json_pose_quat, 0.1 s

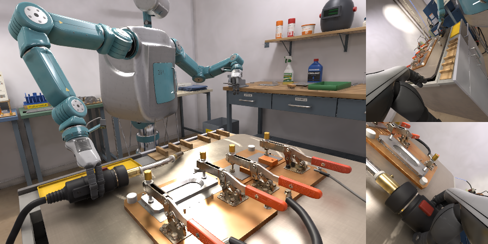R 226 -611 818, 0 0 -100, 84 -54 0, 45, tips 15 17 124, 21 77 125, 4 77 125. L 424 284 954, 4 -17 -98, -24 96 -18, 96, tips 15 12 123, 21 -106 124, 4 -106 125. Base. Camera 670 -1003 1119, -40 88 -24, 92 40 -6
{"right": {"position": [0.226, -0.611, 0.818], "rotation": [0.000, -0.877, -0.480, 0.001], "gripper": 0.045, "thumb": [0.015, 0.017, 0.124], "index": [0.021, 0.077, 0.125], "middle": [0.004, 0.077, 0.125]}, "left": {"position": [0.424, 0.284, 0.954], "rotation": [0.010, -0.120, 0.989, -0.088], "gripper": 0.096, "thumb": [0.015, 0.012, 0.123], "index": [0.021, -0.106, 0.124], "middle": [0.004, -0.106, 0.125]}, "base": [0.000, 0.000, 0.000]}

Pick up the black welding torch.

{"right": {"position": [0.226, -0.611, 0.831], "rotation": [0.000, -0.878, -0.478, 0.000], "gripper": 0.030, "thumb": [0.017, 0.044, 0.117], "index": [0.020, 0.066, 0.124], "middle": [0.005, 0.064, 0.122]}}
